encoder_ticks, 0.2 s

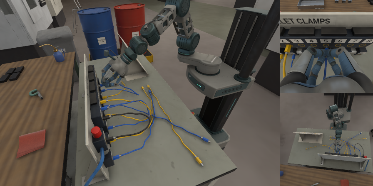R joints 56 -81 28 97 18 8 148, 729 22 210, 76 2 -64, -44 -72 -54, 4, tips 0 -8 155, 9 0 156, 0 15 155, -16 0 156. Torso joints 583. Base. Camera 693 653 632, -18 -74 -65, -96 28 -6
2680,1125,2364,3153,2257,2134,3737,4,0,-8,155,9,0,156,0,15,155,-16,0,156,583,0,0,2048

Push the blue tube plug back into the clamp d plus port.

2682,1120,2357,3158,2259,2133,3738,0,0,13,140,-25,0,129,0,-18,131,18,0,131,583,0,0,2048
